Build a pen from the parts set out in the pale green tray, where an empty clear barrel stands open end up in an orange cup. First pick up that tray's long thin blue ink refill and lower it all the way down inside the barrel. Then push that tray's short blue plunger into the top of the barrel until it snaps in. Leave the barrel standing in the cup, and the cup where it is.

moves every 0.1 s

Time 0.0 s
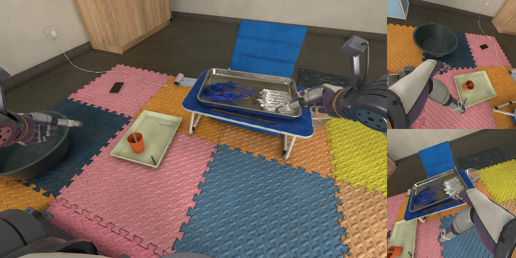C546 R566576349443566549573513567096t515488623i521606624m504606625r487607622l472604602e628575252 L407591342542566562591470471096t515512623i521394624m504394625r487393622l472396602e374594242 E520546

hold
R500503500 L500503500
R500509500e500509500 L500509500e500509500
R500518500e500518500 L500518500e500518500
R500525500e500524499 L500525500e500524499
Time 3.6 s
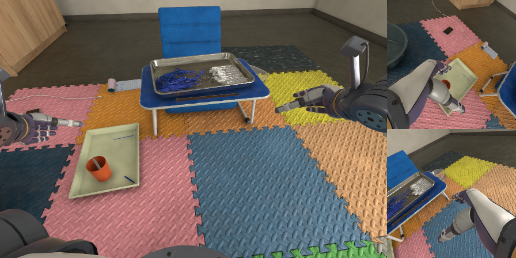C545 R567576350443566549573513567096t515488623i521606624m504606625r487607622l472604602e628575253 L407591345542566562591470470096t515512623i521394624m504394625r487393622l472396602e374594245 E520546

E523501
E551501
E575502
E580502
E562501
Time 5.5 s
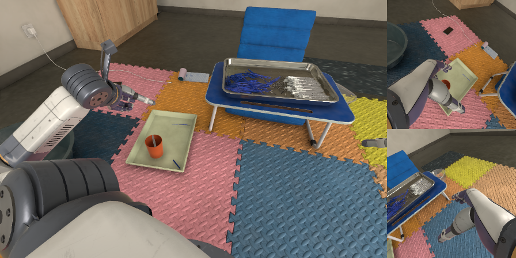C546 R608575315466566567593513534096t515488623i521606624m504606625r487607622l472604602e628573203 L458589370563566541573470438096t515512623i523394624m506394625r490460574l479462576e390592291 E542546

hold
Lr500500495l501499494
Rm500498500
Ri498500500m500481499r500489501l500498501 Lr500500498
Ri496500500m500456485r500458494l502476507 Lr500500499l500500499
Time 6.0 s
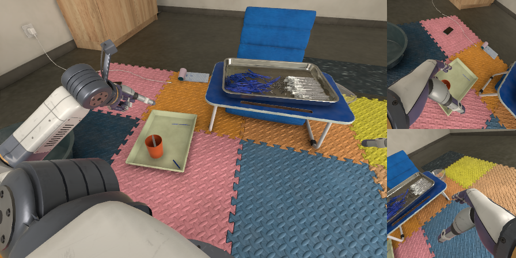C546 R608575315466566567593513534096t515488623i521606624m504600625r487604622l472604603e628573203 L458589370563566541573470438096t515512623i523394624m506394625r490460567l479461560e390592291 E542546

Ri495500500m502446462r502437467l506446496
Rm502460457r503451448l507440468
Ri498500500m502484470l505463455
Rl501490466
Rm500499494l500500486
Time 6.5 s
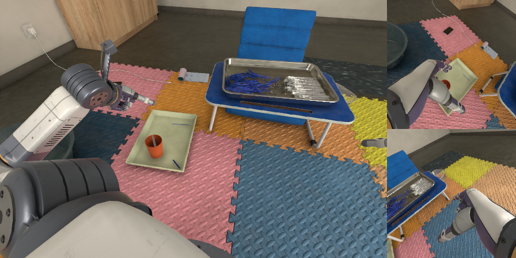C546 R608575315466566567593513534071t515488623i516605624m506544580r490540572l479537570e628573203 L458589370563566541573470438096t515512623i523394624m506394625r490460566l479461559e390592291 E542546

Rt500501500i500499500m500500496r500500495l500501494 Lt500499500i500501500m500501500
R499502501498502505500t500512501i500489501m500500497 L500503501499501502500t500488501i500515501m500512500
R496506503495504513500t500515501i500487501 L500508503498503505500
R494510505492507520500t500513499i500485495 L500513505498504509500t500486501i501513500m500512500
R493513506490509525500t500511493i500486487 L499517506497505511500t500489500i501511500m500512500
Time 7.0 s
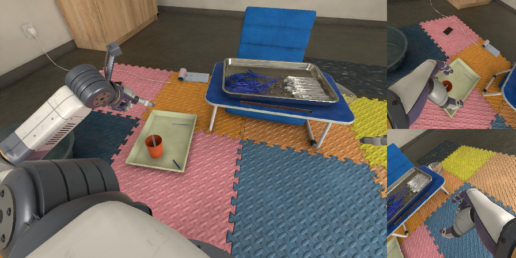C546 R606577316459564565591529528050t515502624i515590624m506544575r490540566l479539560e627574206 L458592371559571538572473436076t515499624i523410625m506406625r490460566l479461559e389590292 E542546

R492514506490509526500t501513484i501487483 L500519507496505512500t500489500i500512500m500512500
R492514505489509527500t501510485i501490489 L500520508496506513500t500488500i500512500m500512500
R492515505489509527500t501510489i501490495 L500520508496506514500t500488500i500507500m500512500
R492514505489509527500t501510496i501490499 L500521508496506514500t500490500i500505500m500505500e501492515
R491515505489509527500t500507499i500495500 L500521508496506514500t500498500i500504500m500505500e503494516
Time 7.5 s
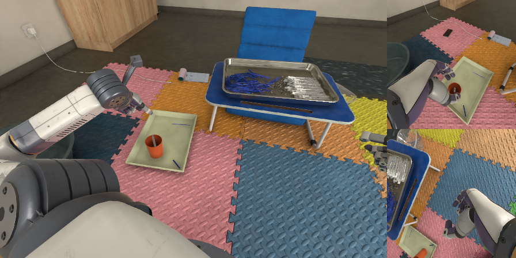C546 R602583319443554562573568507024t517518607i517572608m506544575r490540566l479539560e625577214 L457602375546584528571484431044t515483625i524424625m506424625r490460566l479461559e388584299 E542546

R491514506489510527500t500507500i500498500 L500521508496507514500t500497500m501503500
R491515506490510527500t500503499i501495498m500500498r500501499l500500499 L500521507496507514500t500496499i500503499m500504499
R491515505490509527500t500499500i500497500m500500499r500501500 L500522508496506514500t501486497i499507499m500507498r500500498l500499498
R491515505489509528500t500501500m500500501 L501524509496506514500t500496500i500502500m500502500r500500499l500499500
R491516505489509527500t500502500i500498500m500500501 L501526509496506513500t500504501i500497501m500498501r500500501l500500501e506489520
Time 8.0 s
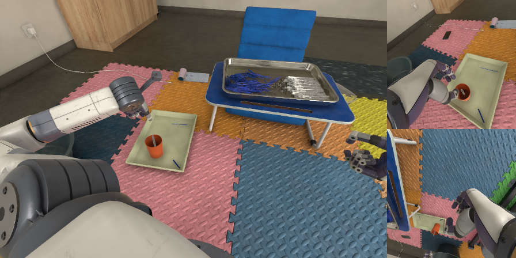C545 R594591324431533565526594480015t517525607i517566608m506544574r490541566l478539559e619584221 L454616380524596517564497423025t516472623i523432625m506431624r490460565l479460558e388578309 E542546

R490515505490509527500t501511496i502489495m500500498r500500498l501501498 L500527509496506513500r500500501e508491520
R490515504490509527500t500501500i500499500m500500501r500499500l501500501 L500528509497506513500e508485522
R490515505490509527500t500499501i499504502m500500501l500500501 L500527507497505511500t500501500
R491515505489510527500r500500501 L500526505497504509500
R490514504490509526500 L500523503498503507500
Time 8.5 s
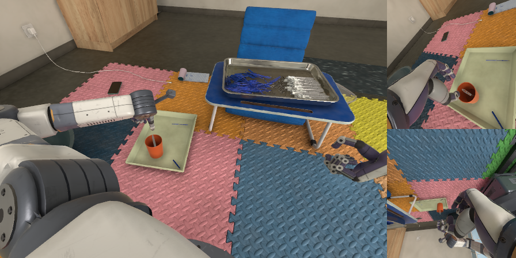C545 R590598326431514571481591464010t517529606i518564608m506543574r490540566l479539559e614593224 L454629383507599509557504418036t515479624i524428626m506427625r490460566l479461560e392570320 E542546

R491513503491508523500 L501520502499503506500
R492511503492507520500 L501517501499502504500
R494509503494505516500 L501514500499502503500
R496506502496503510500 L500510500499501502500
hold
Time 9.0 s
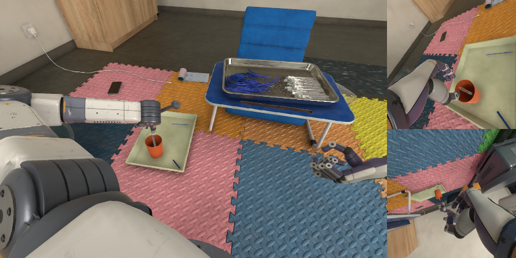C545 R586603328438501579446572457011t517528607i517566608m506543574r490540566l478539560e609600224 L454638384498600507553507415036t515478624i524428626m506427625r490460566l479461560e396563328 E542546

R500500500500501501500
hold
hold
L500506499t500495500i500506500m500505500
L500513499
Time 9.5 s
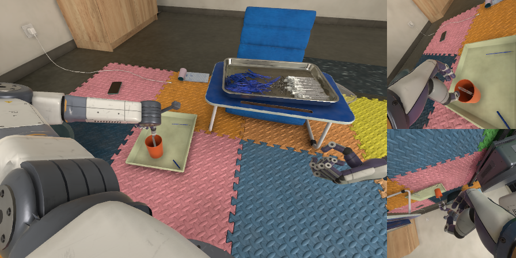C545 R586603328439500579444571457011t517528607i517566608m506543574r490540566l478539560e609600223 L454639384498600507553507415034t515477624i524429626m506429625r490460566l479461560e397562328 E542546

L501517500t500495500i500506500m500505500
L501519500t500496500i500504500m500504500e524465528
L500518500t500496499i500503499m500503499
L500517499t501486496i499508497m500507497r500499498l500500498
L500513500t500497499i500502499m500502499r500499500l501500500
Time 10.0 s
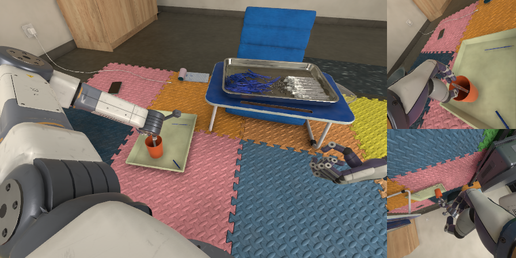C546 R588602327439500579444571457011t517528607i517566608m506543574r490540566l478539560e611600222 L456648383498600507552507415016t516468623i523438624m506436624r490460566l479461559e409548338 E542546

L500510500t500492498i500504499m500504499r500500498l500500498
L500506500t501488496i499506499m500506498r500500497l501500497
Lt499506502i500496502m500497502r500500501l500500501
Li501494502l500500502
Lt499513504i501493502
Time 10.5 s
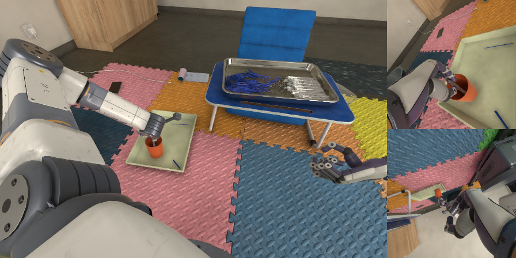C546 R588602326439500579444571457011t517528607i517566608m506543574r490540566l478539560e611600222 L456650382498600507552507415009t515463622i523439625m506439624r490460565l479461558e413547340 E542546

Lt500505501i500498500
Lt500501500
hold
hold
Lt500495500i500505500m500506500
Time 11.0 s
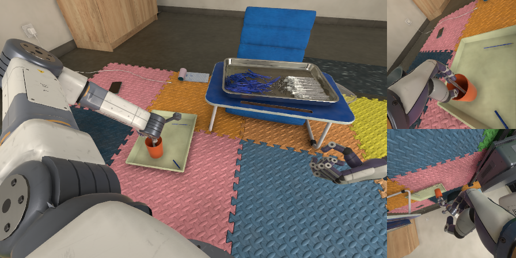C546 R588602326439500579444571457011t517528607i517566608m506543574r490540566l478539560e611600222 L456650382498600507552507415020t515471624i523436625m506435626r490460566l479461559e413547340 E542546

hold
Lt500495500i500505500m500506500
Lt500496500i500505500m500506500
Lt500496500i500505500m500506500
Lt500496500i500505500m500506500
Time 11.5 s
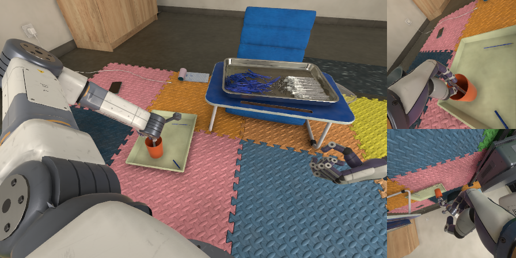C546 R588602326439500579444571457011t517528607i517566608m506543574r490540566l478539560e611600222 L456650382498600507552507415005t515464624i523444626m506445626r490460566l479461559e413547340 E542546

Lt500496500i500506500m500505499
Lt500498499i500501499m500502499
Lt501494498i499502498m500502498r500500498l500500499
Lt501491497i499502498m500503498r500500497l501500497
Lt501492497
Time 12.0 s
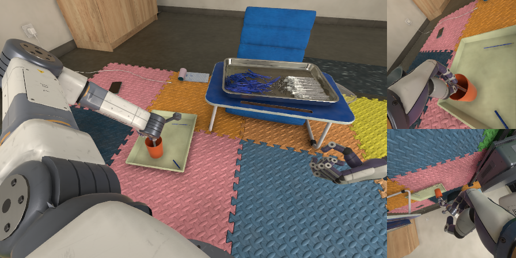C546 R588602326439500579444571457011t517528607i517566608m506543574r490540566l478539560e611600222 L456650382498600507552507415000t515462624i523446625m506448625r490460565l479461559e413547340 E542546

Li499504499r500500497l501499497
Lm500504498r500500497
Lt500494498l500500498
Lr500500497l500500498
L500497500
